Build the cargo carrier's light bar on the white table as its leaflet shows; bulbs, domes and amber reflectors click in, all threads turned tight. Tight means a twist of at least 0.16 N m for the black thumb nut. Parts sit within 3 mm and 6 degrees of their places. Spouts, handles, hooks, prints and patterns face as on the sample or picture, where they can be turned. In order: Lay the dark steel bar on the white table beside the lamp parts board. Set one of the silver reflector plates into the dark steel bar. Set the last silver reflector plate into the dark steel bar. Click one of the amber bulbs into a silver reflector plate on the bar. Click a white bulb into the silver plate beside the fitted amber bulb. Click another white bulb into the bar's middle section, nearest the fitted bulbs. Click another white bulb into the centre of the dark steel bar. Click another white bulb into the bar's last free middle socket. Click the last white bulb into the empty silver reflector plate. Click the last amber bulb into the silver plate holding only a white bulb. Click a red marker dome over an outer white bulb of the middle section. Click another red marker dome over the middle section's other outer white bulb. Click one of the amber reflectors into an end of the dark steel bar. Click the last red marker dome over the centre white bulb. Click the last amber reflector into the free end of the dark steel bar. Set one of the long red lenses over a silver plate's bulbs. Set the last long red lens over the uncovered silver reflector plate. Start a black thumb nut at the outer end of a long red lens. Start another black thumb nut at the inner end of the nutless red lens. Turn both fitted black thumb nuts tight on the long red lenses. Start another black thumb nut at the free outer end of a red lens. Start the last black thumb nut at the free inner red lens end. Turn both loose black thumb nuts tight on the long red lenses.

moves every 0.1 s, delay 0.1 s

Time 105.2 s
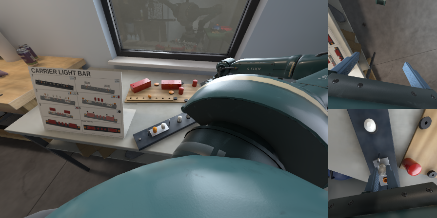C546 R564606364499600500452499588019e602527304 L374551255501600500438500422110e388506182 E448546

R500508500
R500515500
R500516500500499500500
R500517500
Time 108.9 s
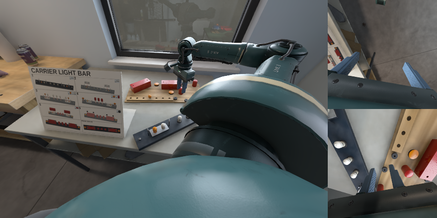C546 R516590375499600499452500588034e578536338 L374551255501600500438500422110e388506182 E448546

R445502513
R445504513
R446508513
R450513512
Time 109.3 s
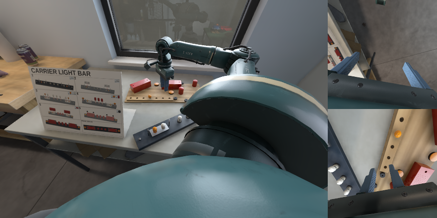C546 R490592382499600499452500588034e558544350 L374551255501600500438500422110e388506182 E448546

R457518510501499500500e459510512
R467520508
R481519505
R493516502
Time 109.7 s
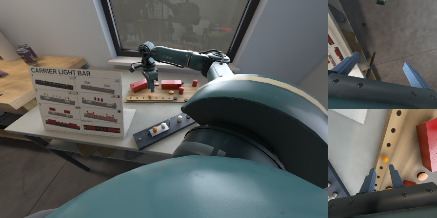C546 R476598385499600499451500587034e544548353 L374551255501600500438500422110e388506182 E448546

R499509501
hold
hold
R500506500
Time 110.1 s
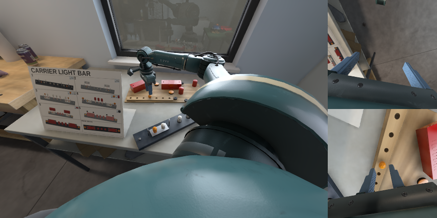C546 R475602385499600500451500587034e544549353 L374551255501600500438500422110e388506182 E448546

R500513500
R500518500
R501519500
R501515500
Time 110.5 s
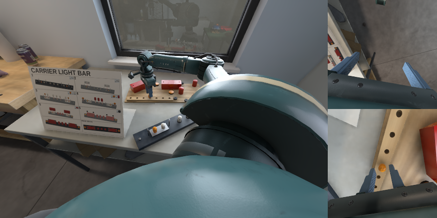C546 R475608385499600500451500587034e544551353 L374551255501600500438500422110e388506182 E448546

R500510500
R500505500
R500502500
hold
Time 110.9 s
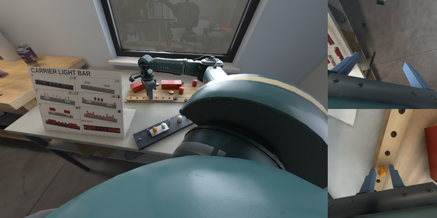C546 R475611385499600500451500587034e544551353 L374551255501600500438500422110e388506182 E448546

R500500500500500500479
hold
hold
hold
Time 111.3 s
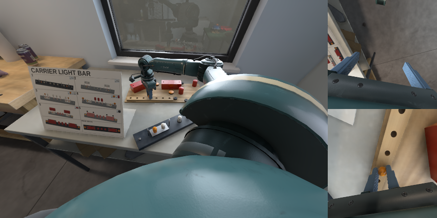C546 R475611385499600500451500587019e544551353 L374551255501600500438500422110e388506182 E448546

hold
hold
R500491500500500500492
R501482500
R506475499
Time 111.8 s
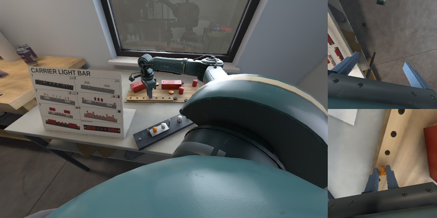C546 R476606385499600500451500587018e544550353 L374551255501600500438500422110e388506182 E448546

R513472498
R524473496
R535477494
R545482493
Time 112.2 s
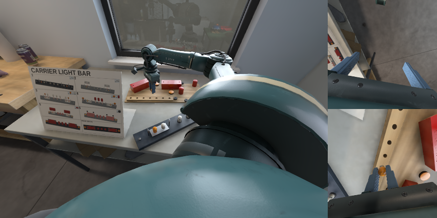C546 R485597383499600500451499587018e554546351 L374551255501600500438500422110e388506182 E448546

R551486492
R554490491
R555493491
R555496491
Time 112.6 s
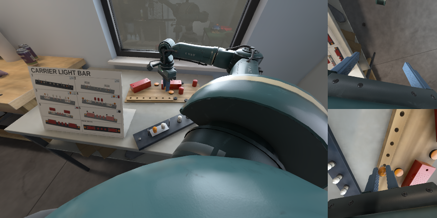C546 R510592380499600500451499587018e573539342 L374551255501600500438500422110e388506182 E448546

R555498491
R555499491
R555500491e532483465
R556500491e529487464
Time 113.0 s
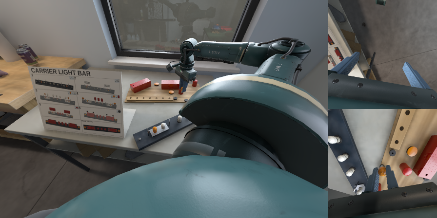C546 R530591376499600500451499587018e588530328 L374551255501600500438500422110e388506182 E448546

R556500491
R555500491
R555501491
R554504491
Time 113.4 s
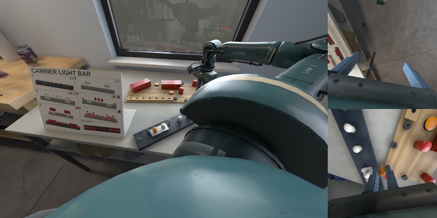C546 R553592373499600500451499587018e598525313 L374551255501600500438500422110e388506182 E448546

R552508492e512496471
R544516493
R533523494
R519524497
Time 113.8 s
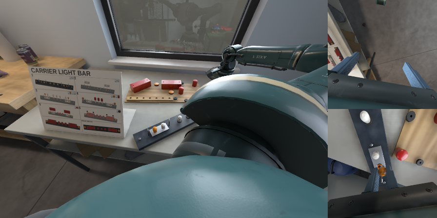C546 R571598370498600500451499587018e602524303 L374551255501600500438500422110e388506182 E448546

R508519499
R502510500
hold
R500500500
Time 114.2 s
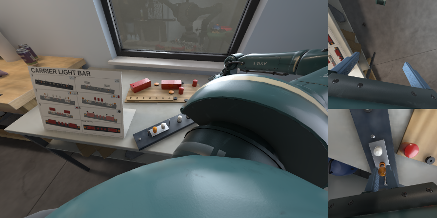C546 R573603370499600501451499587018e602524303 L374551255501600500438500422110e388506182 E448546

hold
R500501500
R500503500
R500506500
R500507500
R500506500
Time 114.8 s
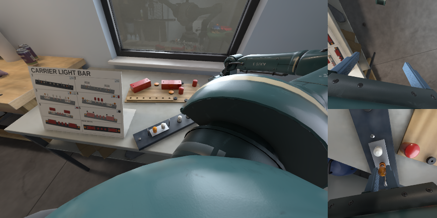C546 R574605370499600500451499587018e602525304 L374551255501600500438500422110e388506182 E448546

R500504500
hold
hold
hold
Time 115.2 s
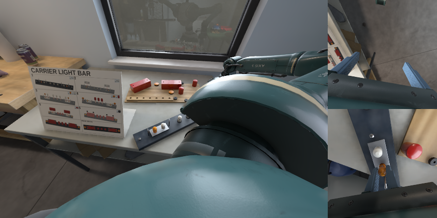C546 R574606370499600501451499587018e602525304 L374551255501600500438500422110e388506182 E448546

R500508500
R500515500
R500516500e499506505
R500517500e499506505
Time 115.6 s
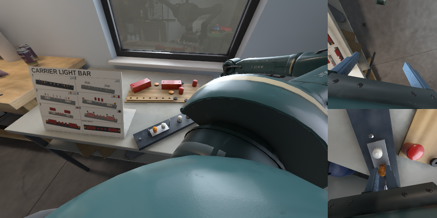C546 R574608370499600501451498587018e602526306 L374551255501600500438501422110e389506183 E448546

R500518500e499506505
R500517500
R500511500
R500504500
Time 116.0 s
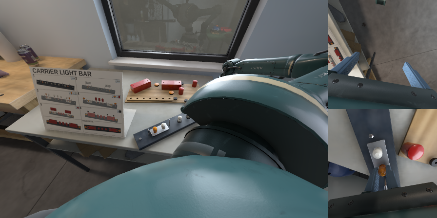C546 R574608370499600501451498587018e602526306 L374552255501600500438500422110e389506183 E448546

R500501500
R500499500
hold
hold
hold
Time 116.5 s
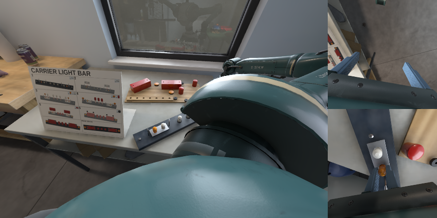C546 R574608370499600501451499587018e602526304 L374551255501600500438500422110e388506182 E448546

R500498500499500500512
hold
hold
hold
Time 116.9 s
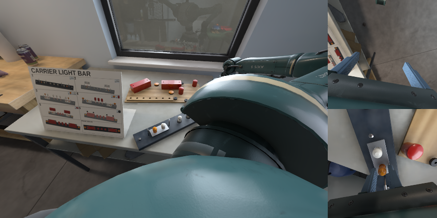C546 R574607370499600500451499587030e602526305 L374551255501600500438500422110e388506182 E448546

R500499500
R500491500
R499481501
R496470503
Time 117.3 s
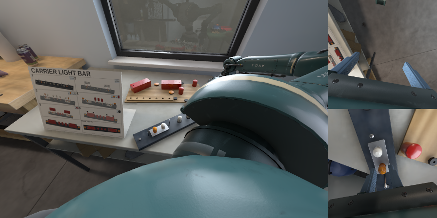C546 R573604370499600500451499587030e602525304 L374551255501600500438500422110e388506182 E448546

R492464507500501500517e499496500
R482474515e495503514
R471490524
R468503526
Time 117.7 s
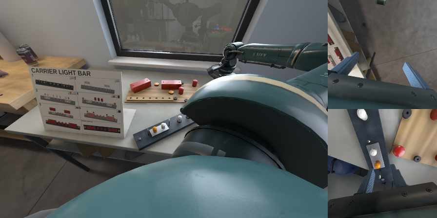C546 R564593377498600500452499588047e600525309 L374551255501600500438500422110e388506182 E448546

R472508523
R482512514
R492515507
R499511502
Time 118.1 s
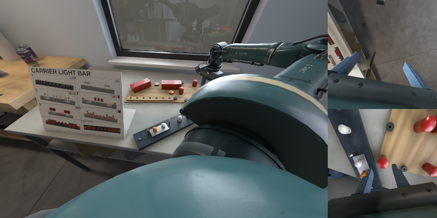C546 R558598382499600500452500588047e595527318 L374551255501600500438500422110e388506182 E448546

hold
hold
hold
R499508500
R499516500501499499500
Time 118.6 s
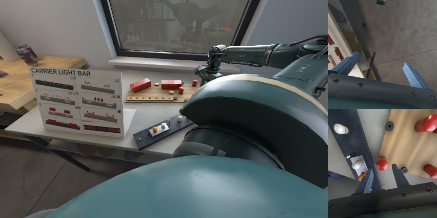C546 R558599382498600500452499588047e595527319 L374551255501600500438500422110e388506182 E448546

R500522500
R500523500
R500519500
R500513500
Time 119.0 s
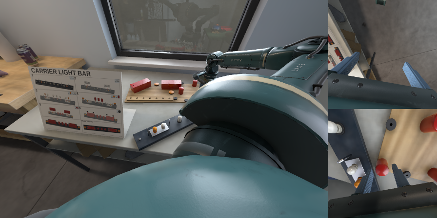C546 R558608382499600501451499587047e594528321 L374551255501600500438500422110e388506182 E448546

R501506500
hold
hold
R500500500500500500479
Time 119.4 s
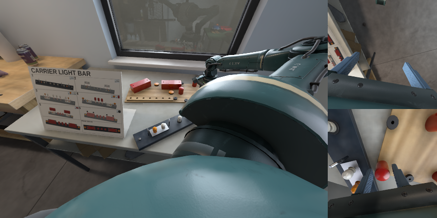C546 R558610382499600501451499587047e593528321 L374551255501600500438500422110e388506182 E448546

hold
hold
hold
hold
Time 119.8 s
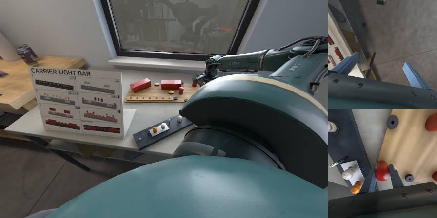C546 R558610382499600501451499587032e593528321 L374551255501600500438500422110e388506182 E448546

hold
R499500500500500500492
hold
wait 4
R500492500e503502496
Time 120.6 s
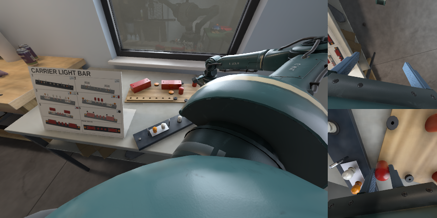C546 R558610382499600501451499587032e593528321 L374551255501600500438500422110e388506182 E448546

R499483498
R496474492
R492471484
R488472476
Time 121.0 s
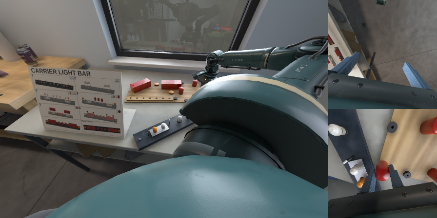C546 R556601379500600501451499587032e596527317 L374551255501600500438500422110e388506182 E448546

R484476468
R481482462e509495481
R479487458
R479494458
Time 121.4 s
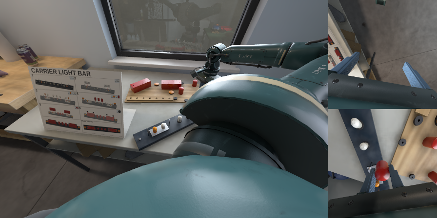C546 R549593364500600501451499587032e599524309 L374551255501600500438500422110e388506182 E448546

R481501462
R487508474499500501500
R493512487
R498509496
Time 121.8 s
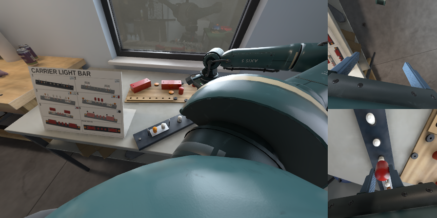C546 R543595352500600501451499587032e600522306 L374551255501600500438500422110e388506182 E448546

hold
hold
hold
R500507501
R500515501
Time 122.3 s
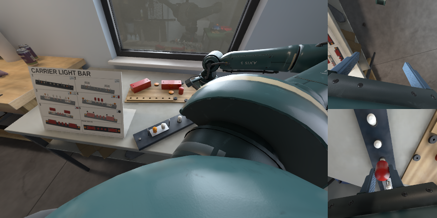C546 R543596352499600500451499587032e600522307 L374551255501600500438500422110e388506182 E448546

R499522501e498504507
R500524500e497505508
R500519500e498503506
R500512500e499502504
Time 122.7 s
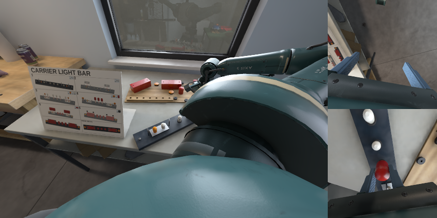C546 R543605352499600500451500587032e599523310 L374551255501600500438500422110e388506182 E448546

R500506500
hold
hold
hold
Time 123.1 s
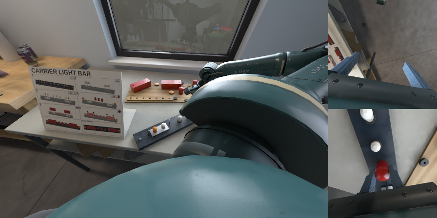C546 R543606353500600501451499587032e599524310 L374551255501600500438500422110e388506182 E448546

R501502499
R501501499
hold
hold
hold
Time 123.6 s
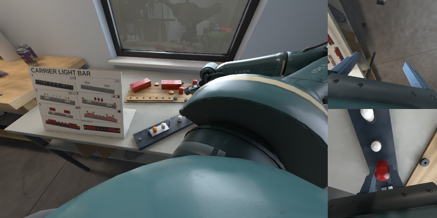C546 R543607352499600500451499587032e599524310 L374551255501600500438500422110e388506182 E448546

R500500500
R500501500
R500502500
hold
hold
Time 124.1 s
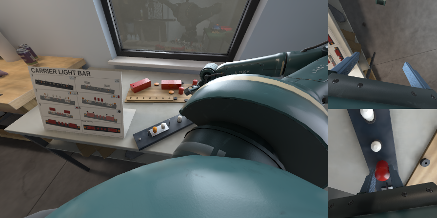C546 R543607352499600500451499587032e599524310 L374551255501600500438500422110e388506182 E448546

hold
R500505500
R500511500
R500514500
R500517500
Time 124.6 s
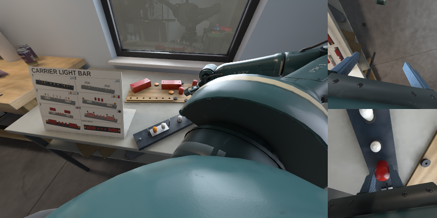C546 R543608353500600501451499587032e599524312 L374551255501600500438500422110e389506183 E448546

R500518499
R500517499
R500511500
R500504500
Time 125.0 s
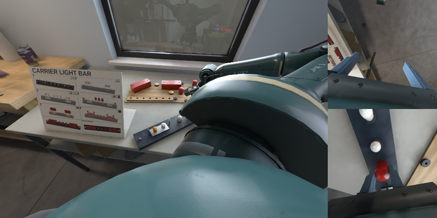C546 R543608353500600501451499587032e599524311 L374551255501600500438500422110e388506182 E448546

R500501500
R500499500
R500498500
hold
hold
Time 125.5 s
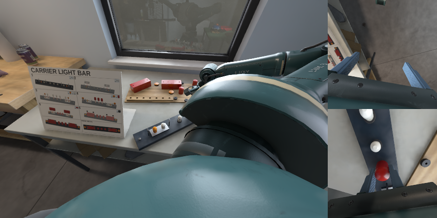C546 R543608352500600501451499587032e599523310 L374551255501600500438500422110e388506182 E448546

R500500500
hold
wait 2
R500500500500500500512
hold
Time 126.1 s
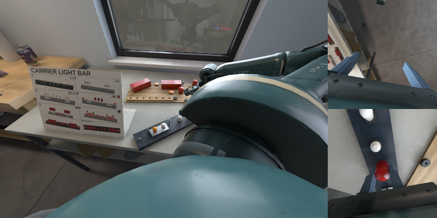C546 R543608353500600501451499587041e599523310 L374551255501600500438500422110e388506182 E448546

hold
hold
R500496500
R500488500
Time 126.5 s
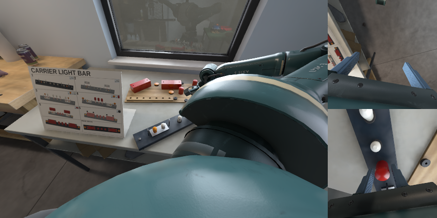C546 R543607352500600501451499587044e599523310 L374551255501600500438500422110e388506182 E448546

R500476501
R499465503500498500500
R496463509500497500504e501502498
R492476523500495500500
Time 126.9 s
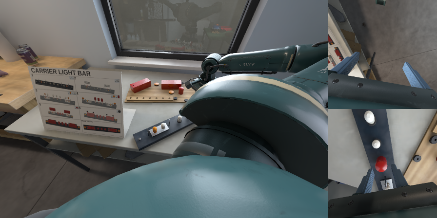C546 R542593355499600501449499586048e600522308 L374551255501600500438500422110e388506182 E448546

R488491537499493500500
R484499546499492500500
R482500551500491500500
R482501553501491500500
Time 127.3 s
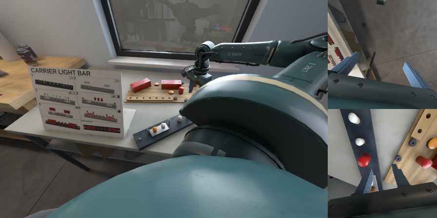C546 R537592372499600500440500580048e593527322 L374551255501600500438500422110e388506182 E448546

R482501553501491500500
R483501552501491500500
R484503548500491500500
R487508540500492499500
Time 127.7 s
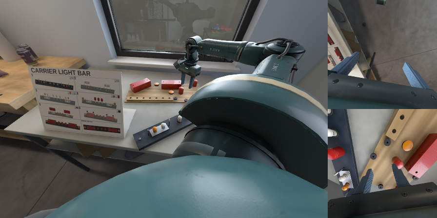C546 R528592395498600499429499571048e580535337 L374551255501600500438500422110e388506182 E448546

R490513529501494499500
R496516516
R499514506
R500508501
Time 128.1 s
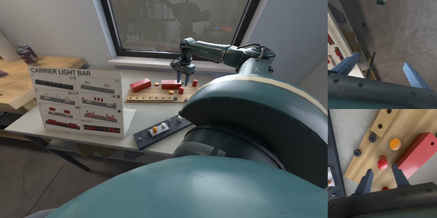C546 R527598401499600500427499568048e574539342 L374551255501600500438500422110e388506182 E448546

hold
hold
R501508500
R500516500
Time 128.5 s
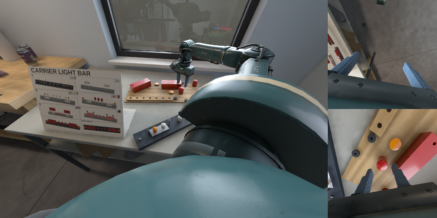C546 R527599401499600500427499568048e574539342 L374551255501600500438500422110e388506182 E448546

R500523500500499501500
R500523500
R501519500500500500500
R500512500
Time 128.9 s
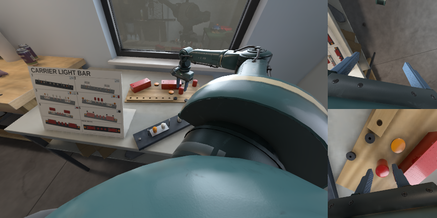C546 R526609401498600500426499568048e573540342 L374551255501600500438500422110e388506182 E448546

R500506500
hold
hold
R500500500500500500478
hold
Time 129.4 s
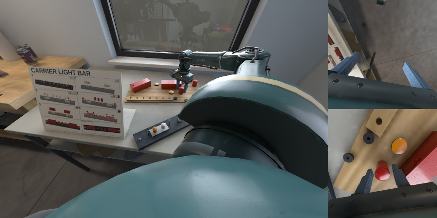C546 R527610401499600500426499568043e573540342 L374551255501600500438500422110e388506182 E448546

hold
hold
hold
hold
R500500500500500500492
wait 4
R499492499
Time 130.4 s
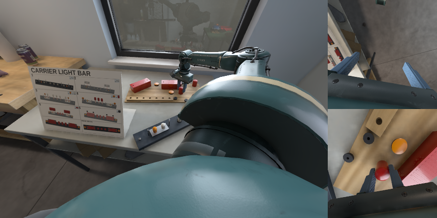C546 R527610401499600500426499568032e573540342 L374551255501600500438500422110e388506182 E448546

R499483496
R498476487500502500500
R497474477500504500500
R495475465500506500500
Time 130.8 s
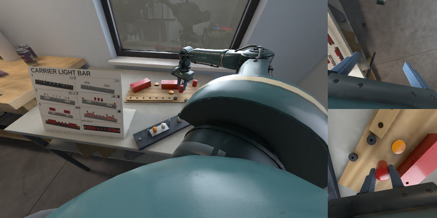C546 R526603397499600500428499569032e576537340 L374551255501600500438500422110e388506182 E448546

R494478456500507500500
R493483450499508500500e521488481
R493487447499508500500e518492482
R492491446499508500500
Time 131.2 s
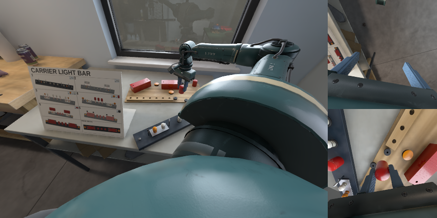C546 R523593376499600501436499577032e585532332 L374551255501600500438500422110e388506182 E448546

R492493445499508501500
R492496444499508501500
R492498444499508500500
R492501447499508500500
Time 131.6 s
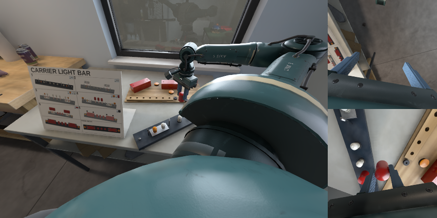C546 R520591353499600501445499584032e590528325 L374550255501600500438500422110e388506182 E448546

R493505453499507500500e505499494
R496509467
R497511483
R499508493499501500500
